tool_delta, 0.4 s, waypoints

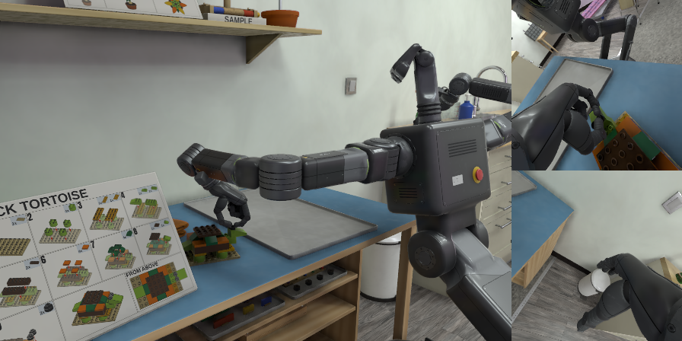R 677 251 1691, 0 100 0, -58 0 81, 96, tips 15 -12 123, 21 106 124, 4 106 125, -13 107 122, -28 104 102. L -62 437 1150, 0 100 0, -99 0 -13, 0, tips 20 -35 106, 22 -54 109, 6 -45 63, -10 -43 56, -22 -42 51. Base. Camera 1254, 0 23 97, 100 0 0

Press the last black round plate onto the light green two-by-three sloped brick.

R500500500 L500500508t502492496i499509494m500500501r500500500l500500500 B500500500
